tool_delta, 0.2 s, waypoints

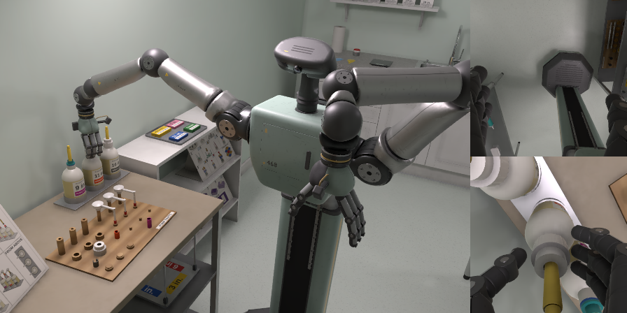R -555 763 1559, 0 100 0, 61 0 -79, 50, tips 0 -34 144, 23 33 146, 0 33 146, -23 33 146. L 218 520 759, 0 100 0, -83 0 56, 126, tips 0 76 145, 23 -74 147, 0 -74 147, -23 -74 147. Base. Camera 940, 2 44 90, 100 -5 0

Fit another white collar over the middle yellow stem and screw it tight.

R499500501500498402485t500509500i500491500m500491500r500491500 L500500500500500500500 B500500500
